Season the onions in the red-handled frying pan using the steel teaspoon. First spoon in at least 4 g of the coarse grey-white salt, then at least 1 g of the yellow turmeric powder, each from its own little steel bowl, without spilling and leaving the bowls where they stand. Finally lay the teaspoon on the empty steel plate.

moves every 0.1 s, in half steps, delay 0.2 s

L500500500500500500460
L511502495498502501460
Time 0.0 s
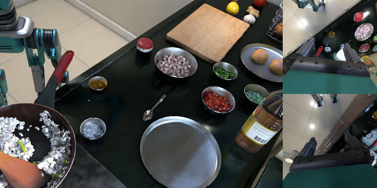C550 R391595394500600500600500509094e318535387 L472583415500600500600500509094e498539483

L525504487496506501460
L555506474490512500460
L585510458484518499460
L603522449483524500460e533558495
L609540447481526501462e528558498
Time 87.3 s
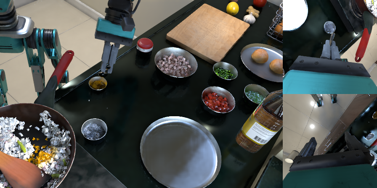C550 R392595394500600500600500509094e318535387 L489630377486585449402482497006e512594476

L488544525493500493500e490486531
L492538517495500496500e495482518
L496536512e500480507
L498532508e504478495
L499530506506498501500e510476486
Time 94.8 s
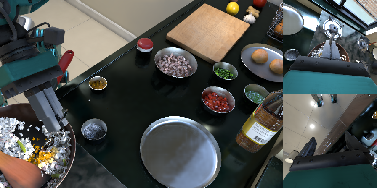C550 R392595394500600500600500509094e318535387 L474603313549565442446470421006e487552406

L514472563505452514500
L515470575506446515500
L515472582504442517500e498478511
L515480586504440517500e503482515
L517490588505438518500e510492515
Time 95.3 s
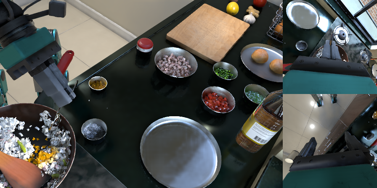C550 R392595394500600500600500509094e318535387 L477597327560571463480469407006e487549407

L516504591505438518500e519502516
L516516594507440517500e525506522
L515528596507440517500
L515538599507440517500
L516546601507440517500
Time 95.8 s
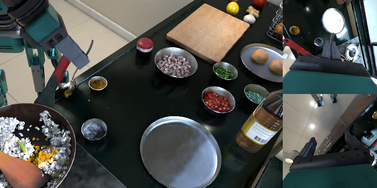C550 R392595394500600500600500509094e318535387 L481596352557582501538474411006e491547412

L513552597509440516500e546530546
L512554591509440516500
L506554583510442515500
L502554574515442514500
L500550563515444511500
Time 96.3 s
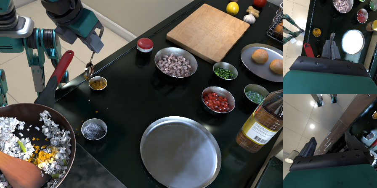C550 R392595394500600500600500509094e318535387 L485608378534588532583488445006e503555424

L497546553514446510500
L494546545517446510500
L493544536518446509500e512520521
L492542527518446509500
L492540520520448508500
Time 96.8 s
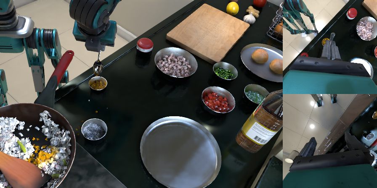C550 R392595395500600500600500509094e318535387 L484622395501584554600503495006e510566433

L492542517521450510500
L493542515518450509500
L496542512517452508500e509532520
L498542511517458508500e509540516
L500540507515466507500
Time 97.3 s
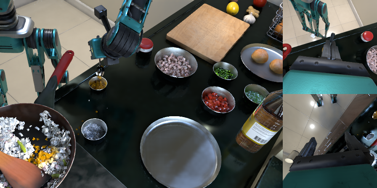C550 R392595394500600500600500509094e318535387 L482634401464571560589507545006e512572437

L501536502508478504500
L502534496
L501530494497500499500
L501526497492502498500
L498520508479508495500
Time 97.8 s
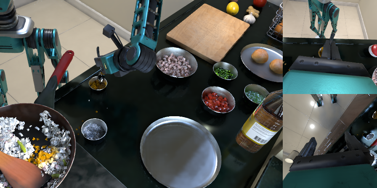C550 R392595395500600500600500509094e318535387 L482645402445563555574505567006e513579438

L497514514466514489500
L499510516460516488500
L500512517459518489500
L501518516457518491500
L501520516458516492500
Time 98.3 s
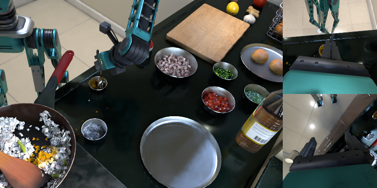C550 R391595395500600500600500509094e318535387 L482650404454577544580514558006e515580448

L502518513463514496500
L502516511469510497500
L502518511469506497500
L500518514463502496500
L499516516459500497500
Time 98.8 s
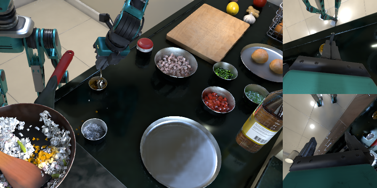C550 R392595395500600500600500509094e318535387 L482655408465592518588527539006e515584468

L499514516459500497500
L497514514460500498500
L498512511460500498500
L498512508459500497500e449520581
L497512507459502494500e444524574
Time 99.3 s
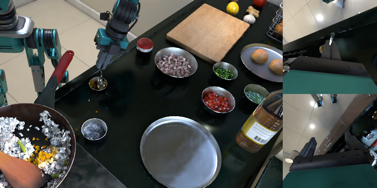C550 R392595394500600500600500509094e318535387 L482659412468593483590536526006e507588492

L499508506464506490500
L503502505469510487500e463498542
L505498507477512487500e481478522
L505496507485510489500e493470512
L502496503493506493500
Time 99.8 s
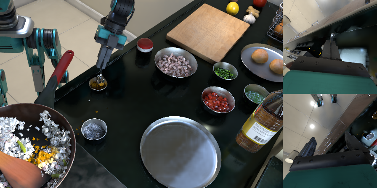C550 R392595395500600500600500509094e318535387 L482662414473583452593535508006e494592510

hold
hold
L500500500
hold
hold
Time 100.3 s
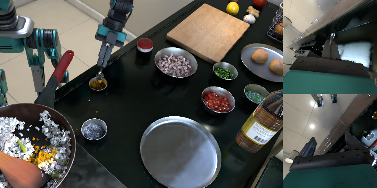C550 R392595395500600500600500509094e318535387 L483661415475581447595530501006e493588512

L502498499500502500500
L506490491497506499500
L514478481494512499500
L527458465493522500500
L535440449489532502500
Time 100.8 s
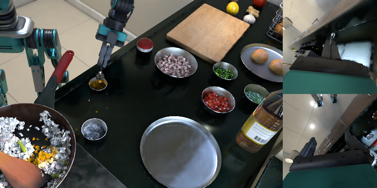C550 R392595395500600500600500509094e318535387 L483660414474581447595530499006e493588511

L537428434487538502500e542518445
L534422426487540499500e548518428
L524422418489540495500
L515424412489538491500
L503426408491534487500
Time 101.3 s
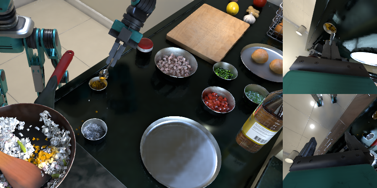C550 R392595395500600500600500509094e318535387 L492643399458576450590529467006e503591498

L494428407491532484500
L488434401491532484500
L486438398490532482500
L484448392493532483500
L483456383494532485500
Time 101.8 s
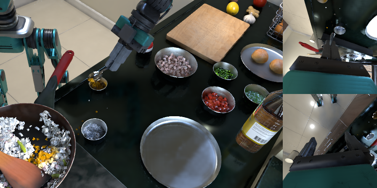C550 R392595395500600500600500509094e318535387 L493623373451577459576514437006e515584469

L482472379495532486500e473452358
L486486376495530486500e455456354
L489496381497528485500
L489504391498526479500
L490504415495520467500
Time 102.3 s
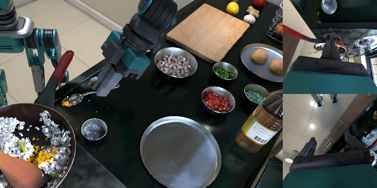C550 R392595394500600500600500509094e318535387 L489612341452583471554501416006e510571431

L493498437488514455500
L497490463484512445500e480464485
L496486481483512439500e494454509
L493486490481514438500
L490486492481518438500
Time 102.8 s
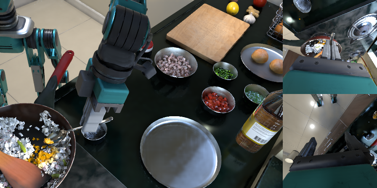C550 R392595394500600500600500509094e318535387 L486612320477593473533481408006e496565409

L484484491484522438500
L482482491488524440500
L478482489491528441500
L477482487492532442500
L474484486496534445500
